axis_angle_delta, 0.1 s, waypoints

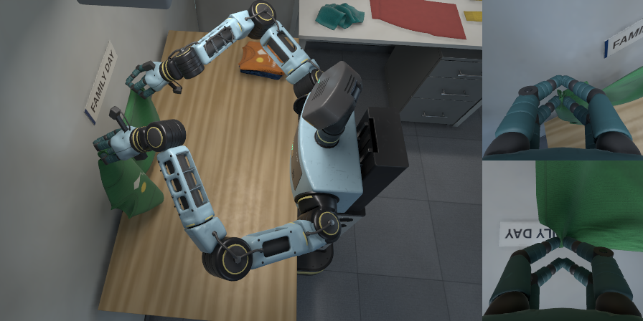R 639 -168 1236, 87 -1 -50, 1 100 0, 0, tips 18 -10 128, 19 7 128, -19 5 128, -19 -5 128. L 638 95 1310, 85 -9 -52, -34 -85 -40, 0, tips 19 4 131, 19 -5 133, -19 -9 132, -19 7 131. Base. Camera 263 468 2039, 3 -44 -90, -100 -6 0

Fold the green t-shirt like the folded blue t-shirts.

right position: 0.0 0.0 -0.7; rotation: -0.25 0.97 0.03 0.8; gripper: 0.0; thumb: 0.0 1.9 -1.1; index: 0.0 -2.9 -2.0; middle: 0.0 -2.7 -1.9; ring: 0.0 2.7 -1.9
left position: 0.1 0.0 -0.7; rotation: -0.13 -0.99 0.04 0.1; thumb: 0.0 -2.6 -1.7; index: 0.0 3.9 -3.1; middle: 0.0 3.9 -2.9; ring: 0.0 -3.7 -2.7
base: 0.0 0.0 0.0
